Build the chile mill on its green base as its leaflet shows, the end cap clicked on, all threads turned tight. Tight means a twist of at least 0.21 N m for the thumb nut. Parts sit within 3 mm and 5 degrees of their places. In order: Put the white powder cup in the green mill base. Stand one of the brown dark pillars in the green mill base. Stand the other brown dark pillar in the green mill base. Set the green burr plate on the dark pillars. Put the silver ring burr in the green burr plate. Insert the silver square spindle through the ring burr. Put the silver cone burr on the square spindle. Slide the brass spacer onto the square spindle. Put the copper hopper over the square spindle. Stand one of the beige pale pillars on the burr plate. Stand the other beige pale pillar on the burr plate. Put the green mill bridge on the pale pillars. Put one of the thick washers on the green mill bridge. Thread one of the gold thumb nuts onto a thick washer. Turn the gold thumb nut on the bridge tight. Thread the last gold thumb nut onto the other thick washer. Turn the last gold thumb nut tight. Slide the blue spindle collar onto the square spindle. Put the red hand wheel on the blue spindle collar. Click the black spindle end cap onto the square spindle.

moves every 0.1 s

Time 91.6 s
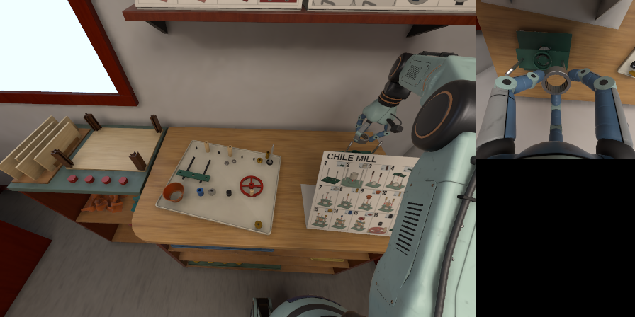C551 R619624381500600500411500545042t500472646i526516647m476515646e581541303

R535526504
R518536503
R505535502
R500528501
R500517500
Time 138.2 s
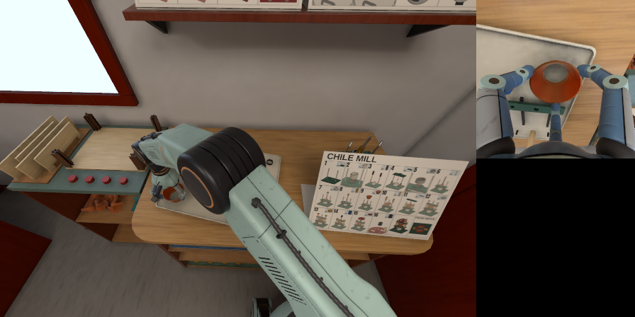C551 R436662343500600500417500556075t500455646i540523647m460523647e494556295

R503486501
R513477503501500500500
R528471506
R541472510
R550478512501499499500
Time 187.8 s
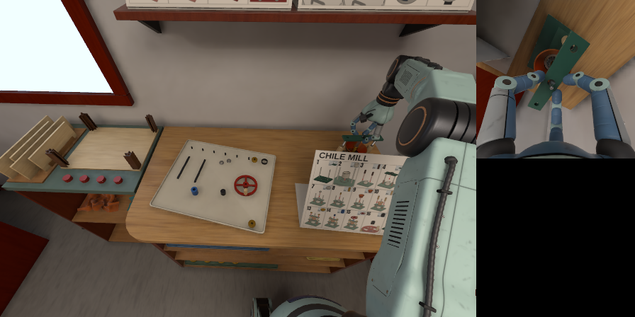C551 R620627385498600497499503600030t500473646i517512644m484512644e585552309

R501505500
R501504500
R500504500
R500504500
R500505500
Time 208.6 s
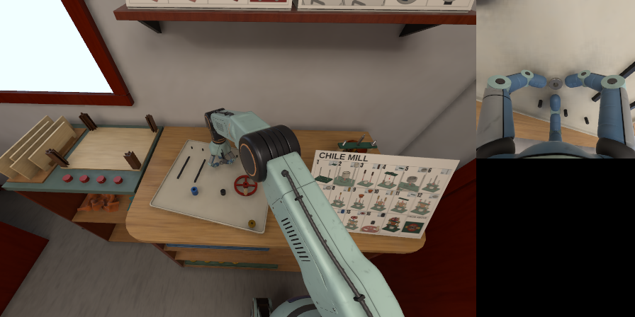C551 R480673388500600500403500524032t500476632i521512632m479511632e516573317

hold
hold
hold
Rt500505500i496498500m504498500
hold
Ri496498500
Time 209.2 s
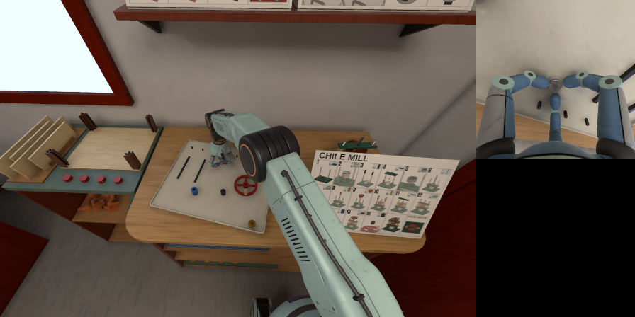C551 R480673388499600500403499524025t500480632i518511633m482510632e515573317

Rt500503500i496498500m504498500
Ri496498500m504498500
Rt500503500i496498500m504498500
Rt500503500i496497500m504498500
Rt500499500i500499500m504498500
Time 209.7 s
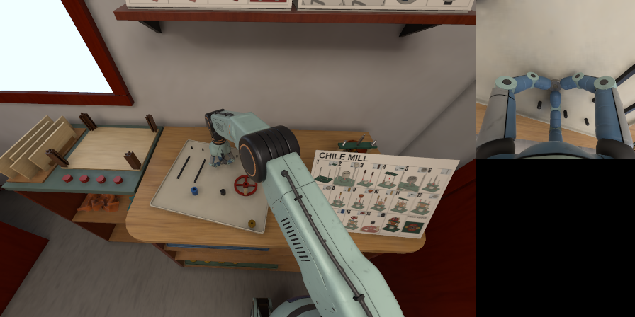C551 R480673388499600500403499524016t500483632i514508633m486508633e515573317

Rt500499500i499499499m501500500
Rt500502499i496498498m503499498
Rt500504498i495498497m503498497
hold
Ri495497497m504497497
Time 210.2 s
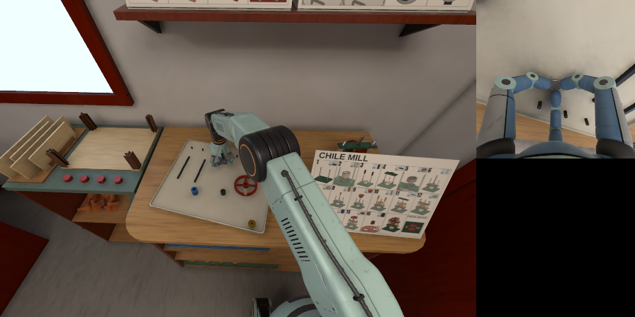C551 R480673388499600500403499524016t500483632i513508632m487507632e515573317

hold
R500499500
R500496500
R500493500
R500491500
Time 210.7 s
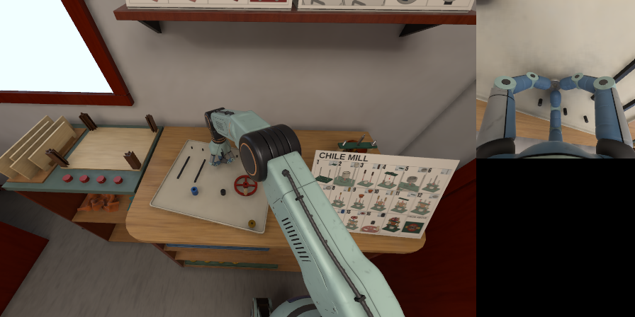C551 R480671388499600500403499524016t500483632i513508632m487507632e516572317

R500491500
R500491500
R500493500
hold
R500499500
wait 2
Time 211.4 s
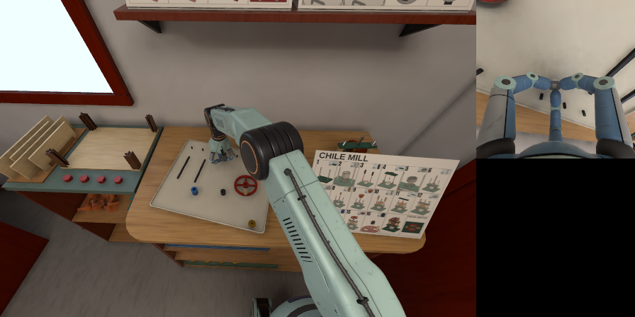C551 R480668388499600500403499524016t500483632i513508632m487507632e516570316

R506493500
R513485499500501500500
R527481499
R542481499500502500500i496496497
R551481499
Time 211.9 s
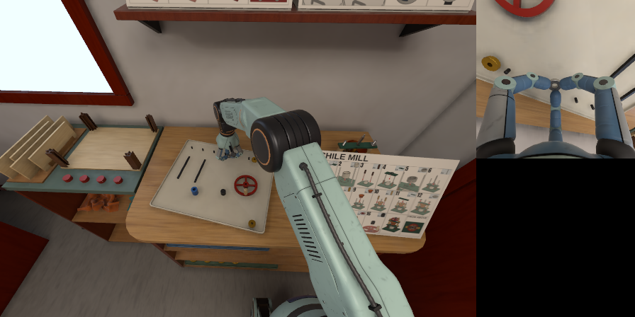C551 R491660387499600500403499526016t500483632i513508632m487507632e523560315

R555481498499502499500
R555482498499503499500
R556482498t500505497
R556482498499502500500i495496497
R556482498499503500500m505496497
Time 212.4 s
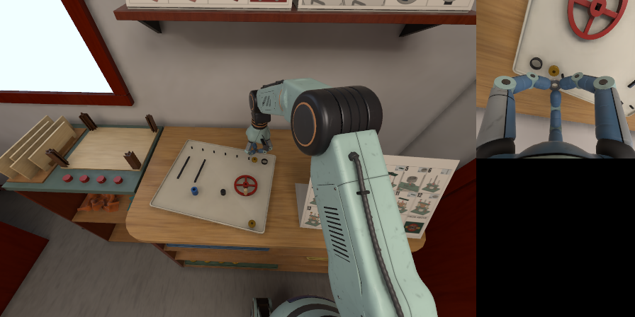C551 R522650386499600500405499530016t500483632i514507633m487507632e539546311

R556482498i494496496
R556482498499502499500
R555482499499503499500
R555482499
R556482498500502499500
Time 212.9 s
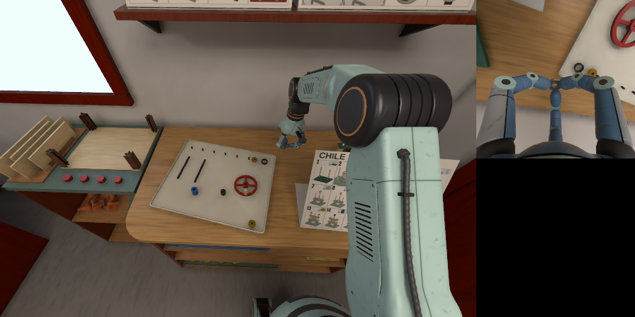C551 R552640385499600499406500534015t500483632i514507633m488507632e553539308

R556482498500503500500
R556482498
R556482498499502499500
R555482498499502499500
R554483499500502499500m505495496
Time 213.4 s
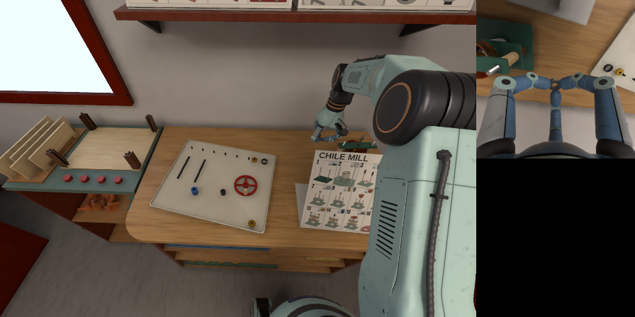C551 R583630384499600498407500538015t500483632i514507633m488507632e566538305

R551484499500502499500
R546486498499502500500t500506496
R534490499499502500500t500505497i495497497m504496497
R522494499i496497497m503497497
R511497500t500504497
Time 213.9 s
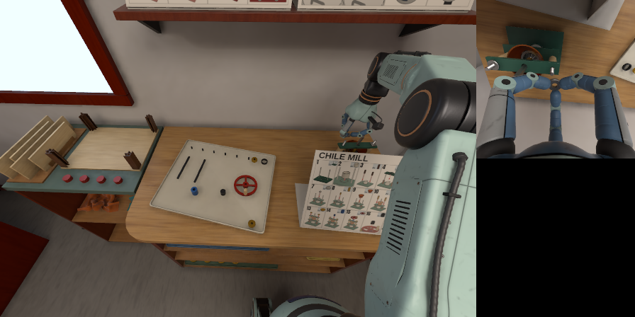C551 R604624384499600497409500541015t500483632i514507633m487507632e576542305

hold
hold
hold
R499506499
R499511499
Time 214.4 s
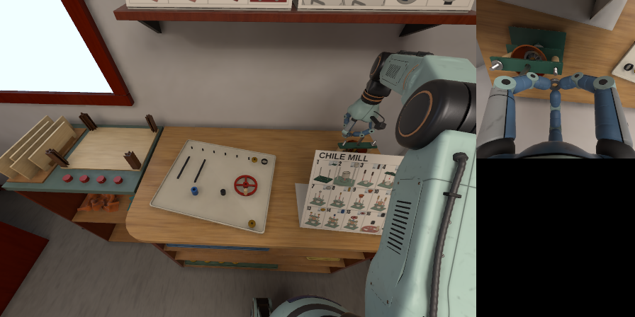C551 R605624384499600498409500541015t500483632i514507633m487507632e577542305

R499513499
R499512500
R500508500
hold
hold
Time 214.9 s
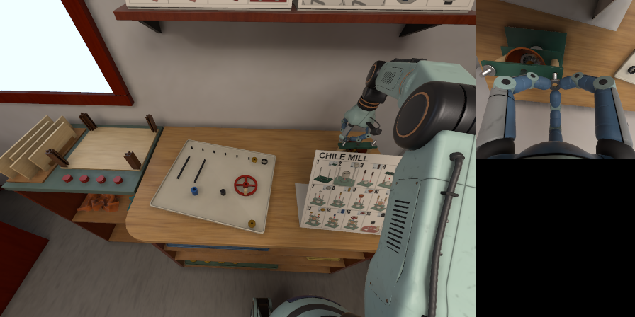C551 R605629383499600498409500541015t500483632i514507633m487507632e577543306

hold
R500501500499501500500
R500504500
R500505500
R500506500
R500507500
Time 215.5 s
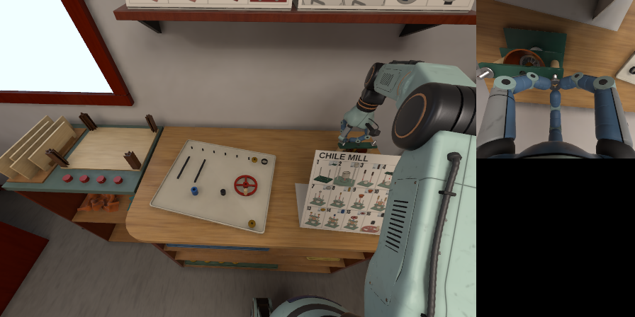C551 R605631383499600497409501542015t500483632i514507633m487507632e577544307

R500509500
R500513500
R500515500
R500509501
hold
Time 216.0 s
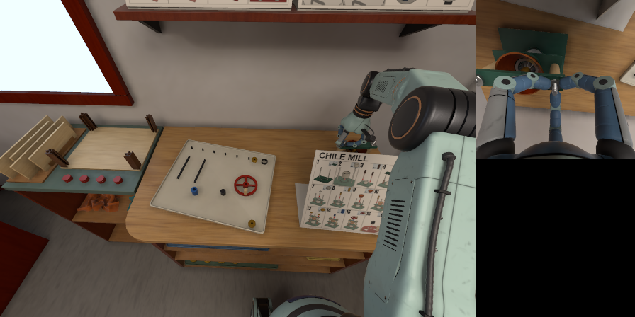C551 R605637383499600497409501542015t500483632i514507633m487507632e577546308

R500501500
hold
Rt500503499i496499498m502498499
Rt500501499i499499499m501499499
Rt500499500i501500500m499501500
Rt500496500i503502500m497502500
R500500500t500495500i505503500m495503500
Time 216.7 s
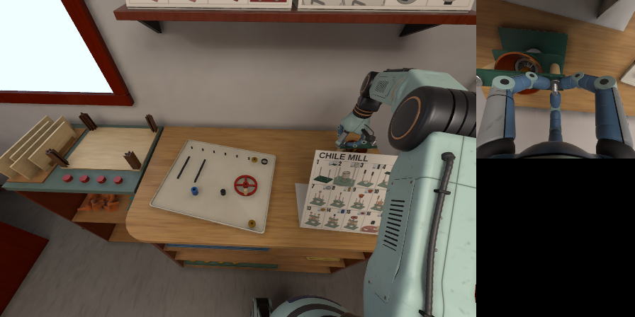C551 R605637383499600497409501542019t500481632i515508632m485508632e577546308

Rt500497500m495503500
Ri503502500
hold
R500498500t500500501m499501501
R500488500i500501500
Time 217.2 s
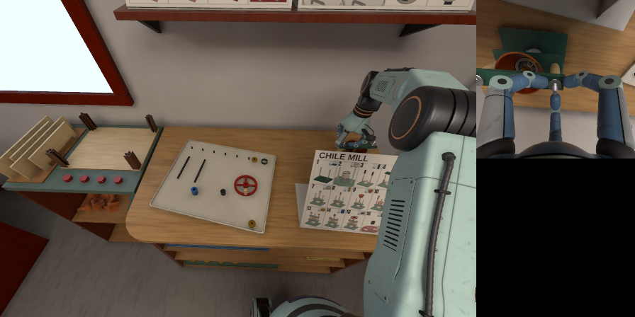C551 R605636383499600497409501542027t500478632i519510633m481511632e577546308

R500477500
R500473499
R500476499
R500485500
R500495500
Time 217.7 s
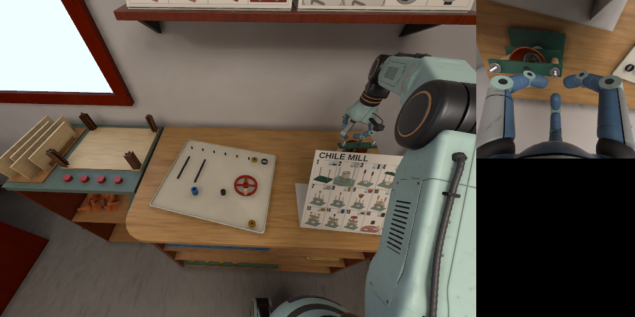C551 R605625383499600497409501542027t500478633i519511633m481511633e577542306

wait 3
Rt500499500
Rt500493506i506504506m494504506
Rt500477514i522513515m478513515
Rt500455515i537521515m463521515
Rt500452507i543525507m457525507
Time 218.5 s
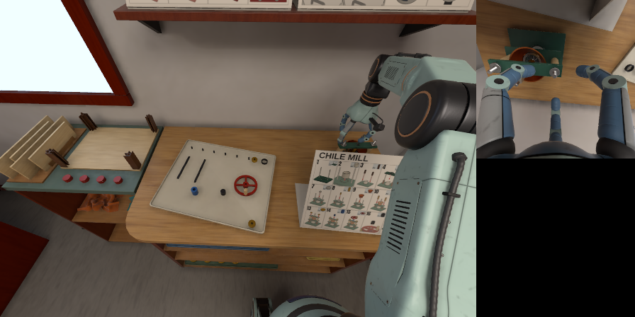C551 R605625383499600497409501542091t500445649i546527649m454527649e577542306

Ri529517500m471517500
Rt500482497i518510497m482510497
hold
hold
hold
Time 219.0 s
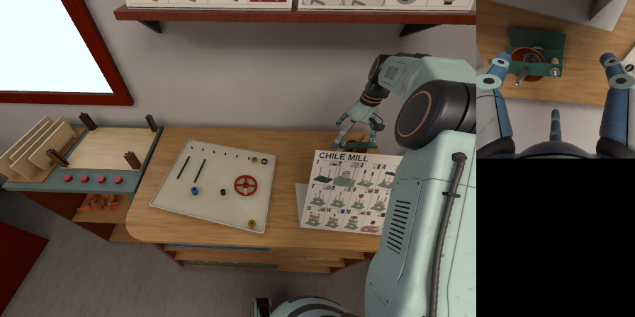C551 R605625383499600497409501542142t500419646i571541646m429541647e577542306

Rt500499500
R499500500t500505501i494497500m505497500
R492499501500501500500t500513500i489494500m511494500
R482499502500502500500i490494500
R468506503500504500500t500509500i490494500m509495500
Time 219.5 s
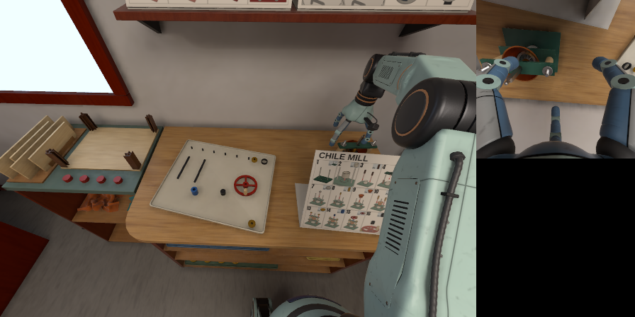C551 R600625384499600497410501544123t500430647i560535647m439535647e575541306

R457514504500505500500t500506500i490494500m509495500
R450520505501506500500t500505500i490494500m510494500
R448523505501506500500t500505500i490494500m509495500
R447524505501506500500t500507500i490494500m510495500
R447524505501506500500t500508500i490494500m510494500
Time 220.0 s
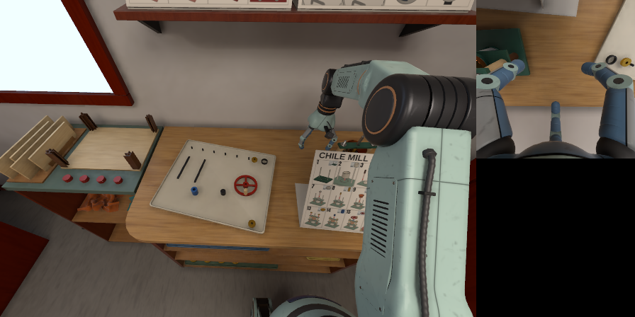C551 R575636386500600498415501553098t500438647i546527647m451528647e563540308

R447524505501506500500t500508500i490494500m510494500
R447524505500506500500t500508500i490494500m510494500
R446524505501506501500t500509500i490494500m510494500
R447524505501506501500t500509500i489494500m511494500
R447523505501506500500t500511500i490494500m511494500
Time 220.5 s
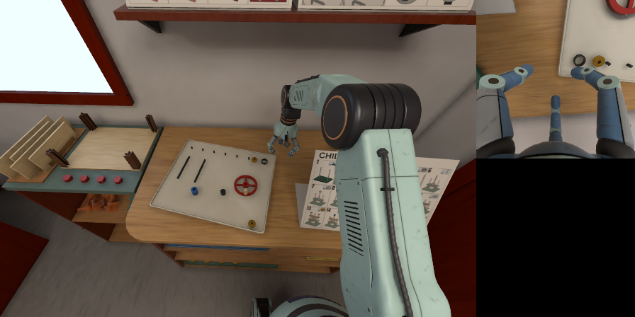C551 R543650389500600499422501563062t500453647i530517647m468518647e550546312

R449523505501506500500t500512500i495497500m505497500
R452522504501505500500t500512500i496498500m505497500
R457521504501504501500t500512500
R469518502501503501500t500503499i494497498m507496498
R482514502501502500500t500505500i499500500m502499500
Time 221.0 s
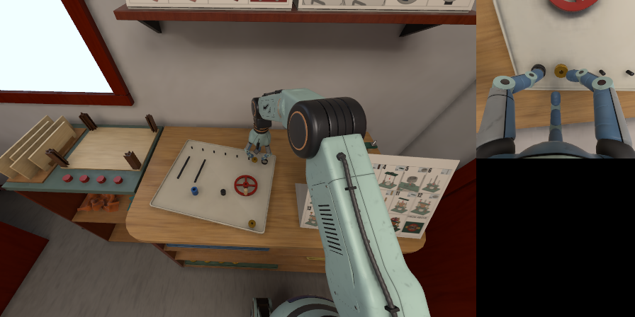C551 R521661391500600500428500569041t500468647i523513646m476514646e538555316

R492508501500501500500t500503500
hold
hold
Ri501500500
hold
hold
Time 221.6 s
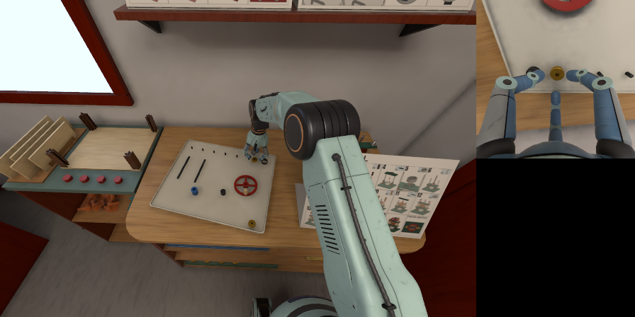C551 R520663391500600500428500570040t500472647i524514647m476514647e536557317

R498506499
R497513498
R497516498
R499515500
R500509500501501500500
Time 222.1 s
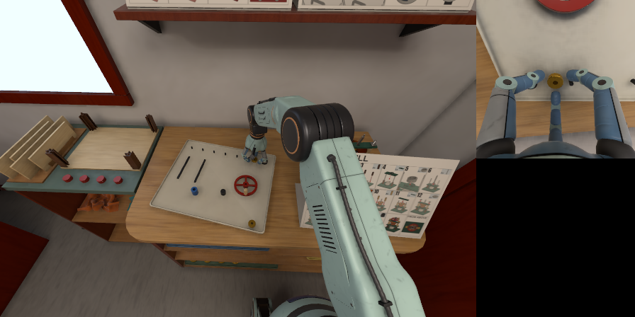C551 R519669390500600500428500570040t500472647i525514647m476514647e536560319

hold
hold
hold
Rt500506500i496497500m505497500
hold
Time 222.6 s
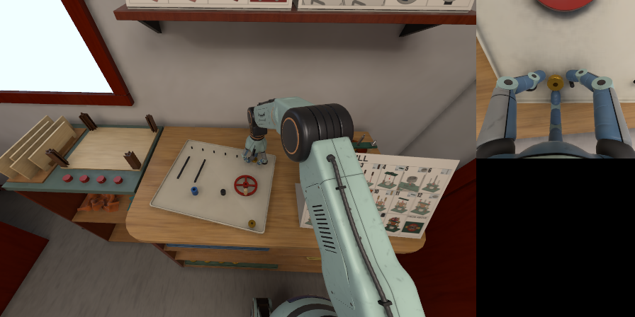C551 R519669390500600501429500570036t500475647i523513647m478513647e536560318

Rt500506500i495498500m505497500
Rt500506500i495498500m505497500
Rt500505500i495498500m505497500
Rt500506500i495497500m505497500
Rt500500499i495497500m501499500
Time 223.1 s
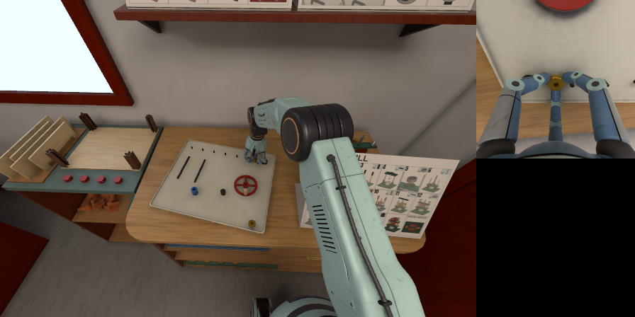C551 R519669390500600501429500570024t500481648i518510647m483510648e536560318

Rt500506497i494496497m507496496
Rt500511495i488493493m514492492
hold
hold
hold
Rt500509496
